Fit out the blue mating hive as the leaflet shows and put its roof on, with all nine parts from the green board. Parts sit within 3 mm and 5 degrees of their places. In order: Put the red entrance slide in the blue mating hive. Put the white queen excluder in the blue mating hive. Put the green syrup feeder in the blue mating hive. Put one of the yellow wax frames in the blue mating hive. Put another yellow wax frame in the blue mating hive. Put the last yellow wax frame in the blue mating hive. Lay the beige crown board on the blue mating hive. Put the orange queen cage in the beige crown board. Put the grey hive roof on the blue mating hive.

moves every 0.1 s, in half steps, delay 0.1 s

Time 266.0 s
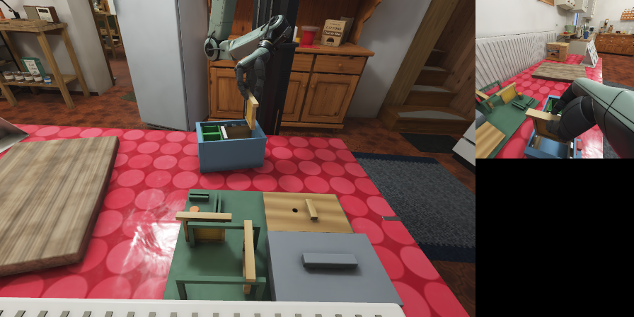C537 R517569436511583446402502482003t520541648i522572649m508554576r486552568e481553532

R500548502
R502556500
R500560500
R500562502500498500500
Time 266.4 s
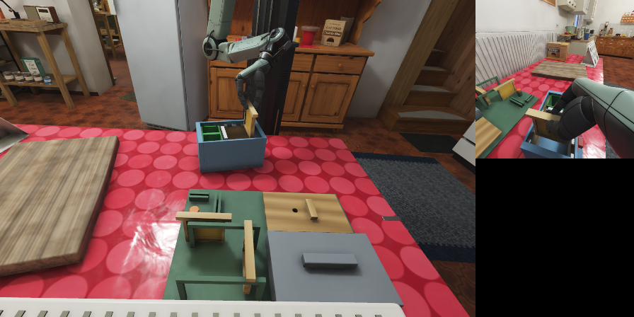C537 R517580436510583446402500482003t520541648i522572649m508554576r486552568e479553533

R500562502
R500560500
R500556500
R500546500
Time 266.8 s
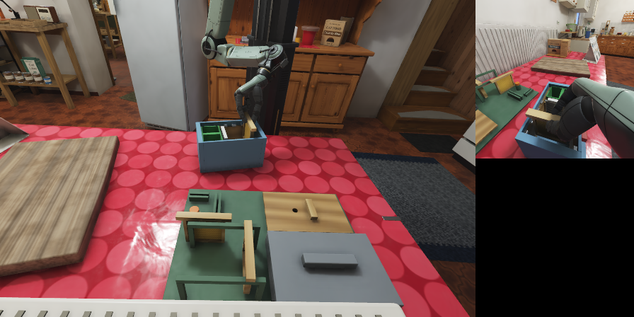C537 R517593436510583446402500481003t520541648i522572649m508554576r486552568e477552534

R500534500
R500526500
R500520502
R500512502
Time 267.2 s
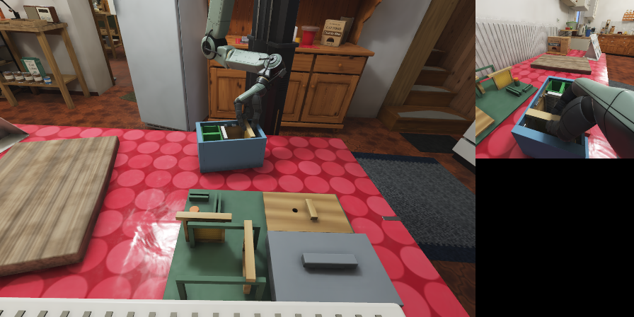C537 R517600436510583446402500481003t520541648i522572649m508554576r486552568e477552534

hold
R500502500
hold
Rt502514496i502487496
Rt501505499i501496499
Rt500499500i500501500
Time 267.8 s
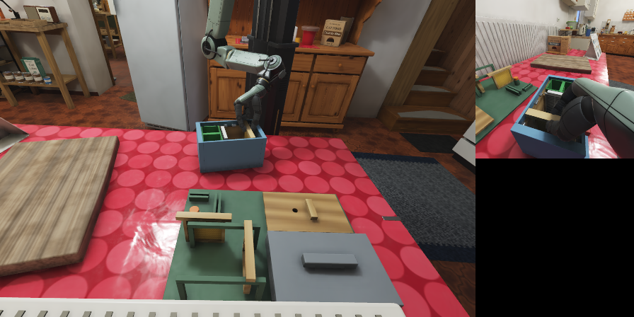C537 R517601436510583446402500481003t520541648i522572649m508554576r486552568e477552534

hold
Rt500499500
Ri499500500
Rt500497500i499503500
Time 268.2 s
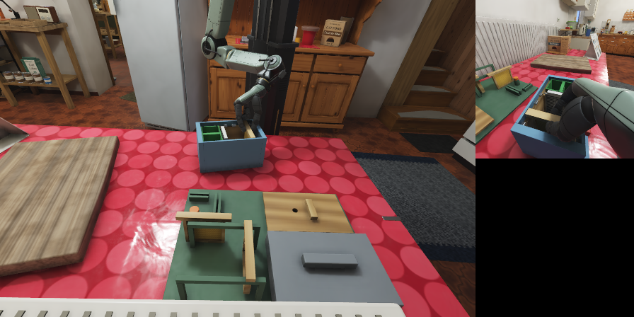C537 R517600436510583446402500481006t520539648i522574650m508554576r486552568e477552534

Rt500496500i499504500
Rm500500501r500500501
Rt500496500m500500502r500498503
R500502500500500498500t500496500i500499500m500500502
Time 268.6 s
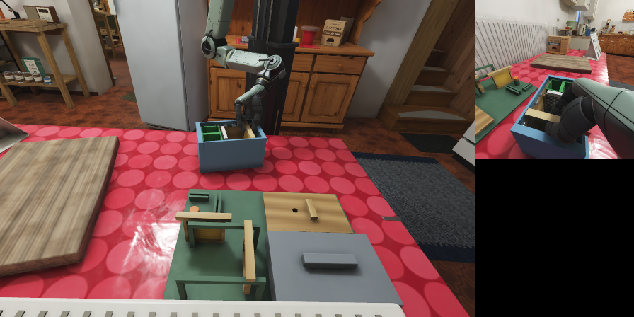C537 R517600436510584446402500481010t520537648i521578650m508554577r486552568e477552534

R498500498504500491500t500495500i500499500m500500502r500499502
R495498497509498484500m500500502
R493498497513496477500t500496501m500499502
R491496498517496472500
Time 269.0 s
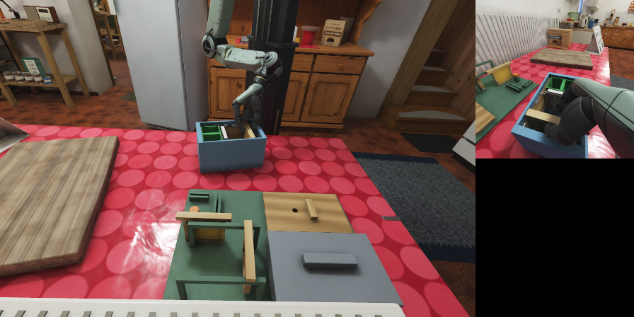C537 R516600436518585450402509481014t520533648i521578650m508554579r486550571e477551537

R491494496516496470500t500500501m500499502r500500501
R493496495516496468500t500501500i500501500m500500503r500499505
R495498497516496470500m500501505r500499506
R500500498511496477500i500501500m500501505r500499506
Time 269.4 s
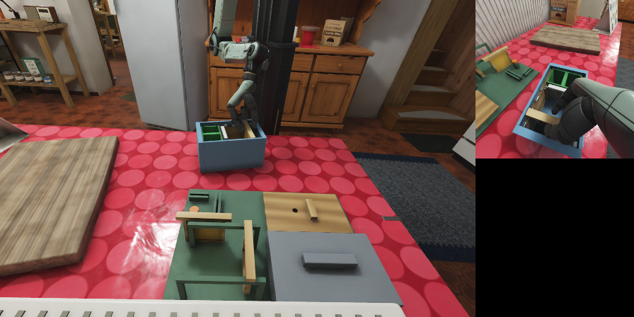C537 R516599436540583462408535481014t520532649i521579650m508553582r486550574e484550545

R506502499509496484500
R511504502504498491500t499500500m500500503r500499502
R513504503
R515504503m500500502r500500501
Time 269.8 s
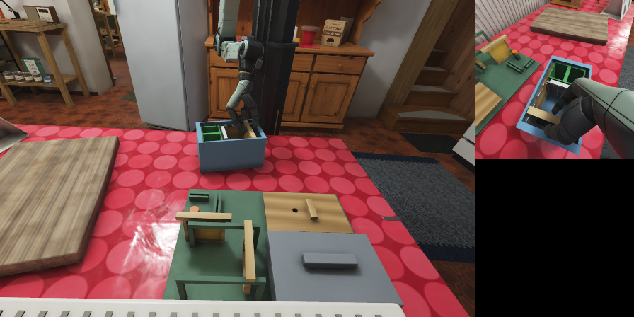C537 R518599436549581467413545481015t520533649i521579650m508553587r486549579e489551546

R513504501m500500502
R506504501
R500502500m500499501
R492494500500500502500
